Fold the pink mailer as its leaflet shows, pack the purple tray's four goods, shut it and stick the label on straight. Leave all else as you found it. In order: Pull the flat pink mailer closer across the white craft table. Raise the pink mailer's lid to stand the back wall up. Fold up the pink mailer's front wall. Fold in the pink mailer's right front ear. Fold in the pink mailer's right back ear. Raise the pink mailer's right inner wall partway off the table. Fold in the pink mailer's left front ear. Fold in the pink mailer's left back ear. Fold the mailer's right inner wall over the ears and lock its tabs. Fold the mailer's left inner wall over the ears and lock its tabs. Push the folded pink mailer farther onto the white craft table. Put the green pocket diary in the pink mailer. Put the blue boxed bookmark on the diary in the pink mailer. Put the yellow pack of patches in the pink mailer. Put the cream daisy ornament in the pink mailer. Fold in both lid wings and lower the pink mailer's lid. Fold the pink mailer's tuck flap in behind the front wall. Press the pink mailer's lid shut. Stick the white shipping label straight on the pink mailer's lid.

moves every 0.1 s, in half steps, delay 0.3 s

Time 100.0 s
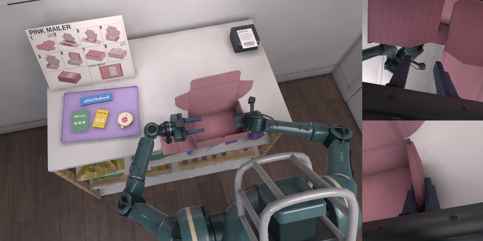C566 R558802394486582555597501523009e638757350 L514782374596515522478500598040e446775288

hold
hold
R502510501 L482500491513502510500e482486491
R502516501 L465498480525506520500
R502522501 L459496475530506524500
R500528503 L460498476530506524500
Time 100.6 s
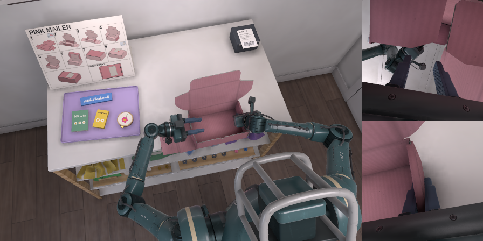C566 R558802394486582555597501523009e638757350 L513782373596517522479496598040e444774287

R502536501 L459498478529508525500
R502540501 L458498479527508524500
R502542501 L458498479528508522500
L458500479530508524500
L456498481530506524500
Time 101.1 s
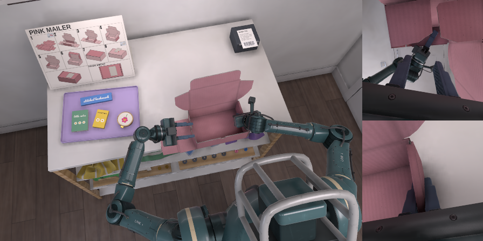C566 R558802394486582555597501523009e638757350 L501780366592532523489465593040e437768280

L459498481528506522500
L459502481527508524500
L458504482529508525500
L458508482528506522500
L458510482528506522500
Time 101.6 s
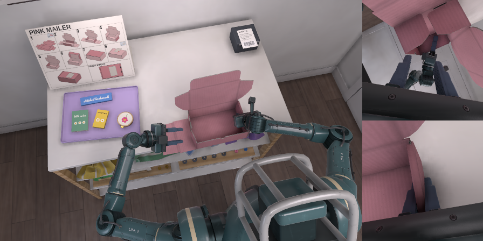C566 R557802394486582556597501523009e638758350 L490779360585544528505439579040e431762271

L456516481530508524500
L456520481529508525500
L458520482527508524500
L458522482528506522500
L458522482530506524500
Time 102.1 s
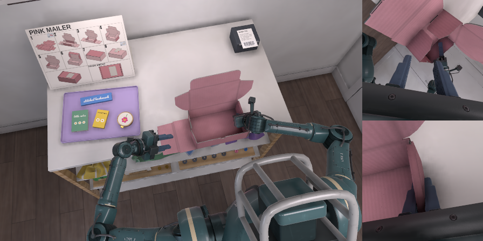C566 R557802394486582556597501523009e638758350 L478782354576553538525423558040e427756259

L458520482530508524500
L457520484530508524500
L458522482528508522500e492446468
L458532482527506524500
L461548485527506524500
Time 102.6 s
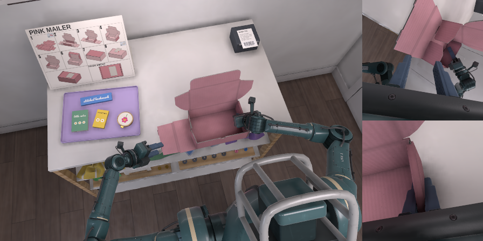C566 R557802394486582556597501524009e638758350 L467787348567556549545417533040e424746247

L472576491519504515500
L484592498509502507500
L496566502
L500526503
hold
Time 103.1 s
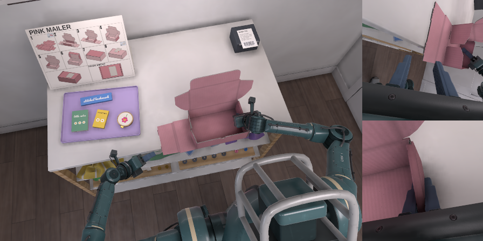C566 R557802394486582556597501524009e638758350 L458803344560555558559421514040e425747242

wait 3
L499502504
hold
L501502506
hold
hold
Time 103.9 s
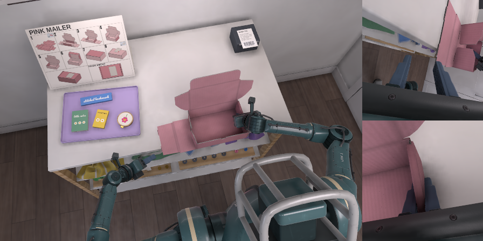C566 R557802394486582556597501523009e638758350 L458806344560556558560421514040e426750242

hold
R502546501
R502550501
R502554501
R502558501 L499504504
R502558501498500499508
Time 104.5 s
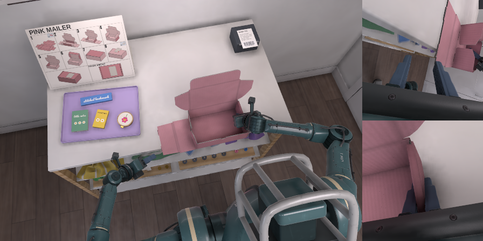C566 R557802394486582556597501523009e638758350 L458806344560555558560421514040e426750242

hold
hold
hold
hold
hold
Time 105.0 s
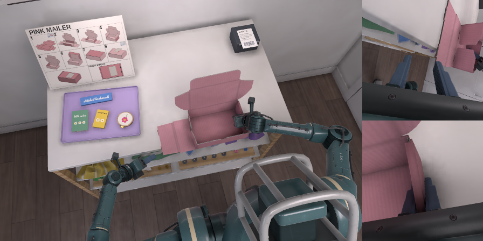C566 R558804394486583554597501523010e638758350 L458806344560555558560421514040e426750242

hold
hold
R500550503506500499514
R500552503
hold
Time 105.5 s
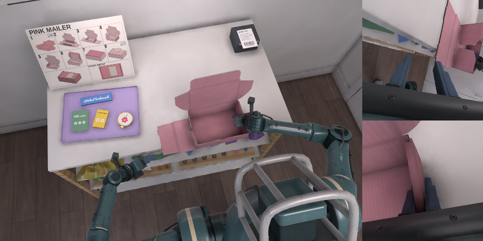C566 R557804394486583554597501523010e638758350 L458806344560555558560421514040e426750242

R501550506507502501490
R501550506
R501550506508502499500
hold
hold
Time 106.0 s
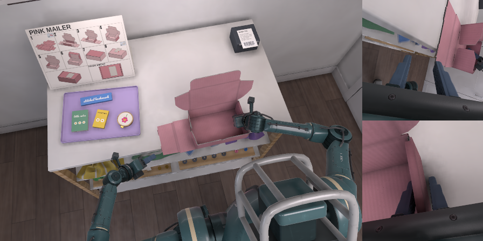C566 R557804394486584553597502524019e638758350 L458806344560556558560421514040e426750242

hold
hold
hold
hold
R501540506
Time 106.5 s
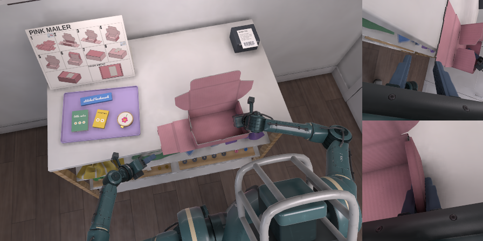C566 R557804394486584553597501524011e638758350 L458806344560556558560421514040e426750242

R501530506
R501520506
R501510506
R501502506
R501494506
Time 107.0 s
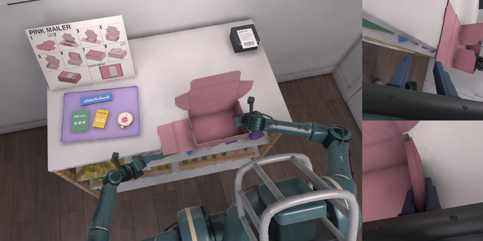C566 R557804394486584552597501524011e638758350 L458806344560556558560421514040e426750242

R499494504
hold
hold
R500500500
hold
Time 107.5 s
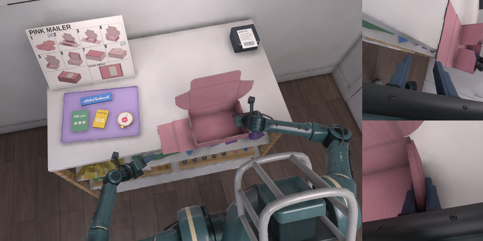C566 R558803394487583555597500523011e638758350 L458806345560556558560421514040e426750242

hold
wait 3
R503500500
hold
hold
hold
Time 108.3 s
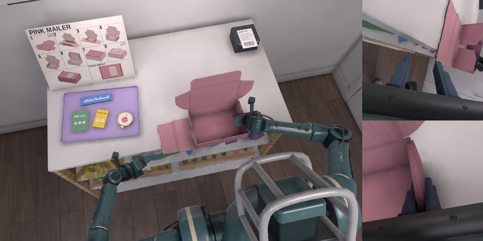C566 R558802394487582556597500523011e638758349 L458806345560556558560421514040e426750242

R500506500500500500495
R500508500500500500495
R500508500500500500495
hold
hold
hold
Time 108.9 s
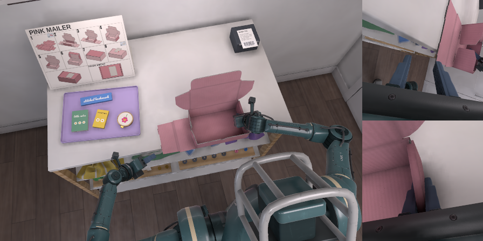C566 R558803394486582555597501523009e638758349 L458806344560556558560421514040e426750242

hold
hold
hold
R500500500500500500500
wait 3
R500500500500500500514
R500500500500500500512
hold
hold
R502502501502500494500
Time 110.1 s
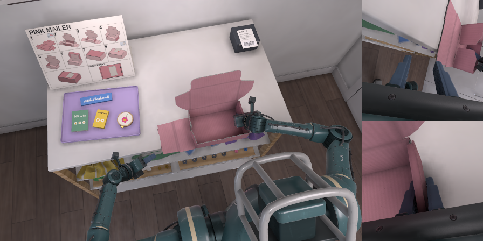C566 R558803394486582555597501523021e638758349 L458806345560556558560421514040e426750242

R504500501506500479500
R504502501508500473500
R503510500505500484500
R503516500
R503522500
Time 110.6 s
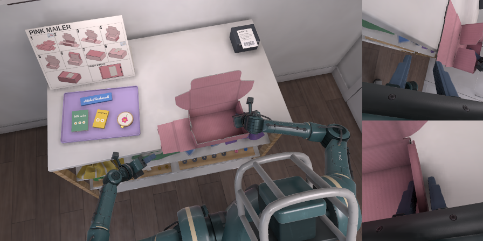C566 R559803394496581558597489523021e634757351 L458806345560556558560421514040e426750242

R503526500
R503532500
R503534500
hold
R503532502
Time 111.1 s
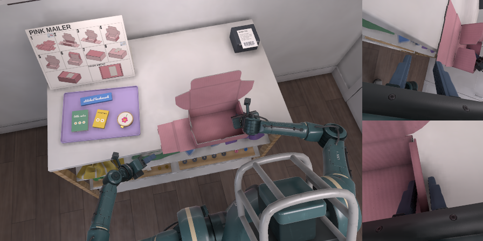C566 R559803394497582558596487523021e634758351 L458806344560556558560421514040e426750242

hold
hold
hold
hold
R503516502506500499515
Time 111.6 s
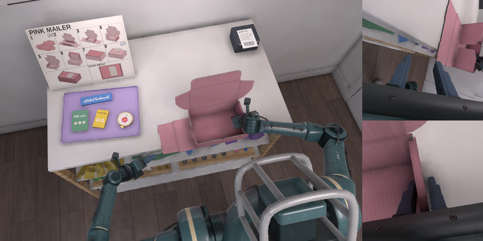C566 R559804394497583556596488523021e634758351 L458806344560556558560421514040e426750242

R500504503
R499488502506500505500
R496474502504500511500
R494464501501500518500
R493464499498500522500e522484497
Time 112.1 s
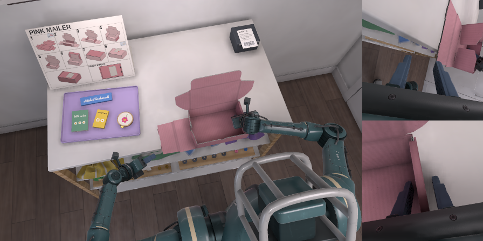C566 R559803394496583556597488523036e634758351 L458806345560556558560421514040e426750242

R496478499497500513500
R497492500499500504500
R500500500
hold
hold
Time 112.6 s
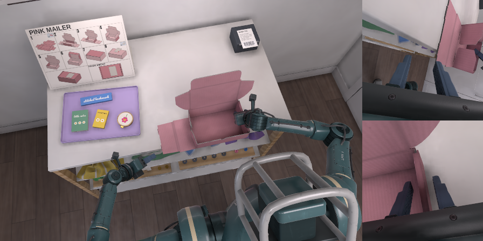C566 R557796394487582556597500523036e638755351 L458806345560556558560421514040e426750242

hold
R499522504500500500473 L500500500500500500520
R500542510 L500506500
R498544509 L502538507
R499534504 L510570513
R499526502 L524572519500502500500
R502534501 L535556520
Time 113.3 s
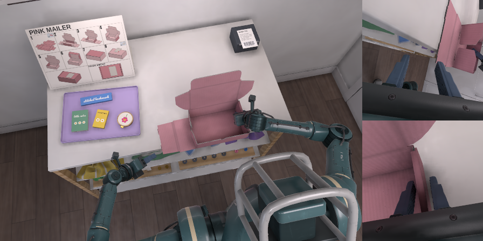C566 R558802395487582556597500523017e637758350 L458807345560556558560421514055e427753243

L545530523
R502534501 L548506523
R502532501 L536474516
R502532501 L518448509
L512432507
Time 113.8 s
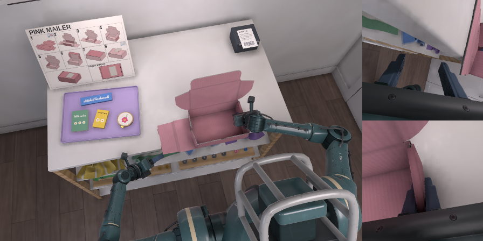C566 R557803396486582556597501523010e637759349 L467821349561556557560421514060e432765248

L518426506
L525424507e478450505
L531422512499500502500
L539424515499500504500
L546430519501500506500
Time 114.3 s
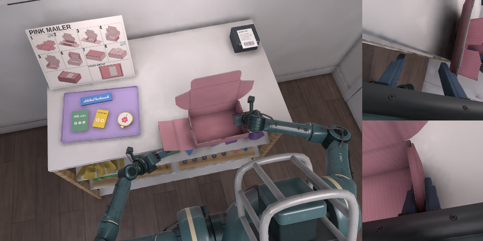C566 R557803395486582555597501523010e637759349 L473805351560556557560421514060e427755248

L549440531499498507500
L544452545500496510500
L528468558501494508500
L514482567502494507500
L506488573502494507500
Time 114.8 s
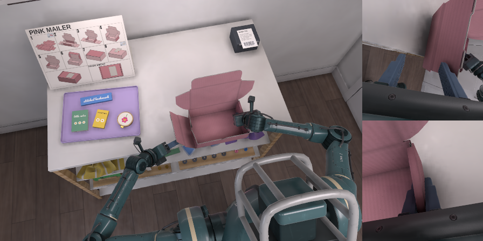C566 R557803395486582555597501523010e638759349 L485786356556560557565425514060e426754257

L507490572502494507500
L516492566504494508500
L529496556503494512500
L544502545503494515500
L554510535502492520500
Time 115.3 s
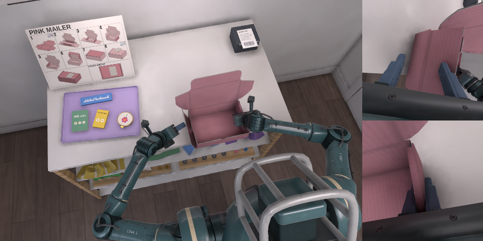C566 R557803395486582555597501523010e637759349 L489781374549562561569430516060e432763275

L551524525501494528500
L544534522498496534500
L532538518494498536500
L519538512492498537500
L508538506492500537500
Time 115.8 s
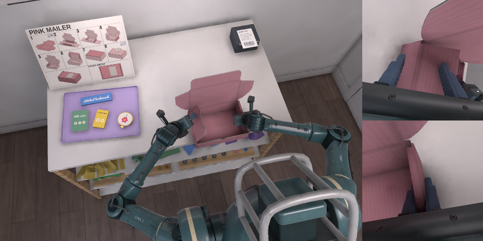C566 R557803395487582555597501523010e637759349 L501783383532569565581444518060e442768291

L502538504490500538500
L496536502487500539500
L490532500489500537500
L478532498490500533500
L474532497493500525500
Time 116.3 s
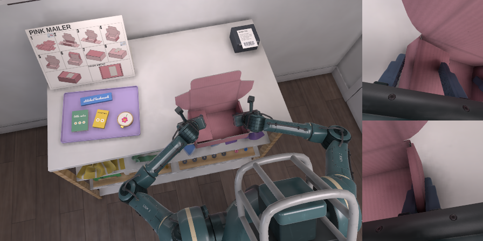C566 R557803395487582555597501523010e637759349 L505792384506579561595476522060e450768302

L481522498496500515500e499494504
L492512501498500506500
L498504503
hold
L500506503497500500460
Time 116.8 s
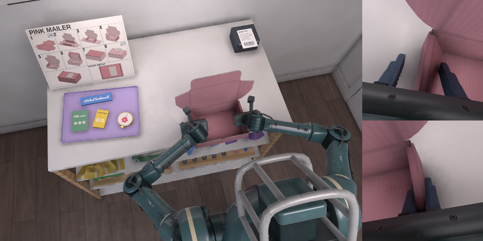C566 R557803395487583555597501523010e637759349 L501798383488582556597499522060e451767305

L501516506500500500460
L501524508500500500460
L501522506499500502460
hold
L489512501
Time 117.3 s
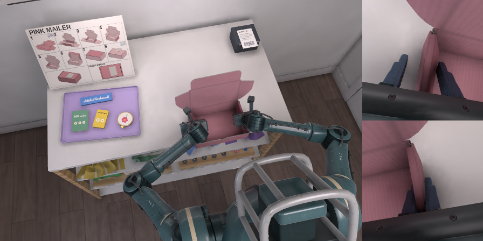C566 R557803395487583555597501523010e637759349 L501800384488582557598499522042e452768305

hold
hold
hold
L498514503497500500500
L498514503497500500497
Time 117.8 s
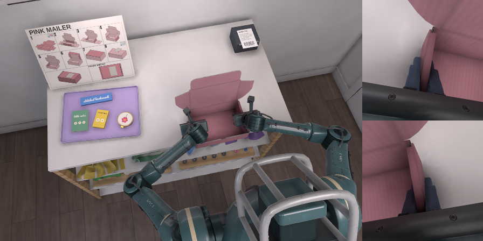C566 R557803395487583555597501523010e637759349 L501800384488581557597499522009e452768304

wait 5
L498518503497500500504
L498524503
L499526504
L499524504500500500497
L499528504
L496532505
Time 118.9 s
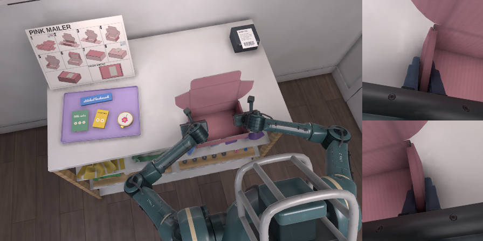C566 R557803395487583555597501523010e637759349 L501802384487582556597500523013e452768304

L496534505
hold
hold
hold
hold
L496538505
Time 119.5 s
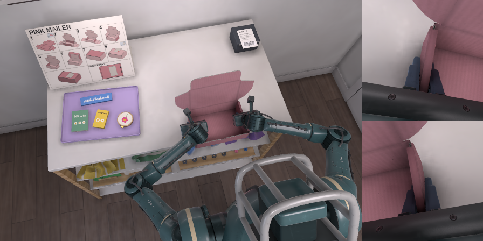C566 R557803395487583555597501523010e637759350 L502802384488582556597499522010e452768304

L496544505
L496550505
L496554505
L496554505
hold
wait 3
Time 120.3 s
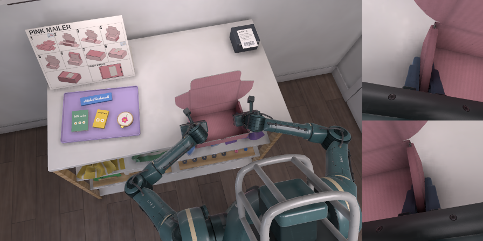C566 R557803395487583555597501523010e637759350 L502803384489583555597499522010e452769304

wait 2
L495538506503500502495
L495524506
L497512508505500504500
L497500508
L498496506
hold
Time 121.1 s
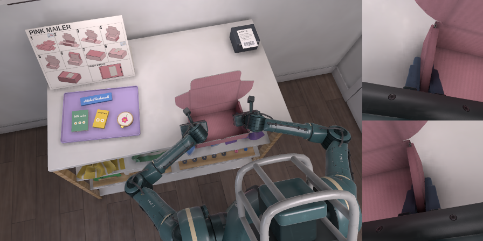C566 R557803395487583555597501523010e637759349 L501803383488583554597500523009e452769305

hold
hold
hold
L497508508506500502508
L497518508
L496528505504500501500e496504492
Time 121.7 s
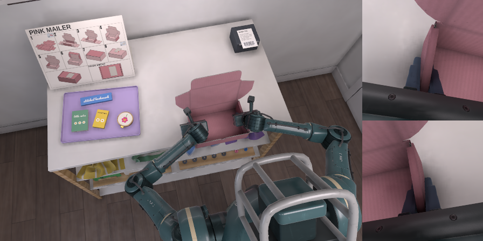C566 R557803395486583555597501523010e637759349 L501802383488583554597500522009e452769305

L498538503
L498548503
L496554502
L496556502
R500530503503500500500
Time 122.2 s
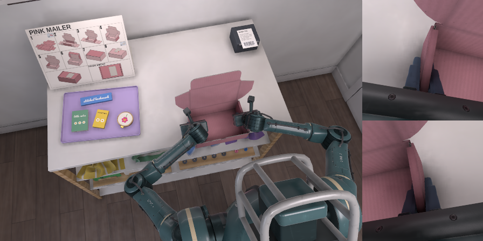C566 R557803395487583555597501523010e637759349 L501802384488582555597499523009e452768304

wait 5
R502538501 L498546503
R503544502 L498536503
R503552502 L498528503
R503558502 L496520505
R503560502 L496518505
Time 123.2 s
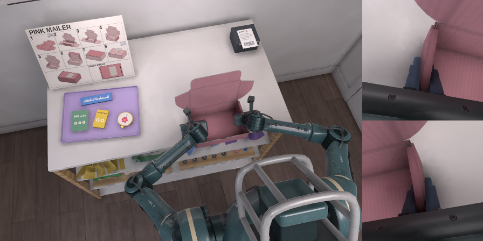C566 R557803395487583555597501523010e637759349 L501803384488583555597499523009e452768305

hold
hold
hold
hold
R503546505 L495510509
R503534505 L494502518
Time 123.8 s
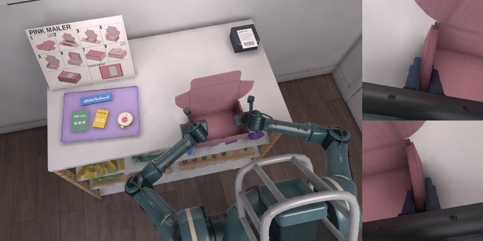C566 R557804395487583554597501523010e637759349 L501803384488583554597499522009e452768305

R503522505 L489500537
R501510508 L482502555
R492506527 L477502561
R486502547508494503497e492492507 L473504563
R483504560508494503506e488490509 L475506561
R482504568e481494508 L476506560
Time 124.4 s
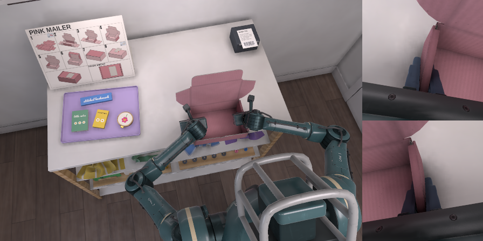C566 R558804397490584553598499520011e635759350 L501802390491583555598498519010e454767307

R483504570505494504500e478494508 L478506557
R483506573e473494509 L479506555
R483506573e464494510 L482506555
R487504569 L483506550
R493504545 L490506533
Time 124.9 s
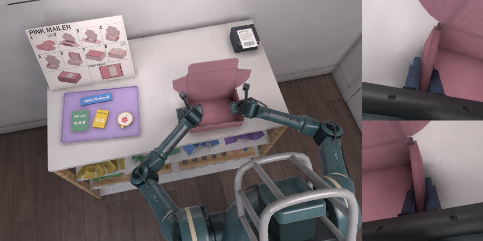C566 R553803414488583554598500522011e627756354 L497802405489583555598498521010e460764314

hold
hold
hold
R500502500500500500500 L500502500500500500500
hold
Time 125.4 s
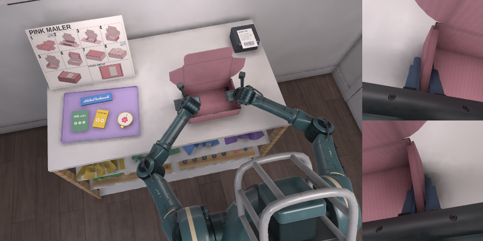C566 R551803424486583554597501523010e621755356 L494802413488582555597499522009e463762318

hold
hold
R499502502500500500525 L499502502500500500526
hold
hold
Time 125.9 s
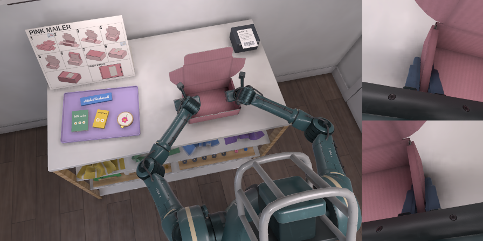C566 R551803424487583554597501523010e621755356 L494802413488582555598499522009e463762318

hold
R500502500
hold
hold
hold
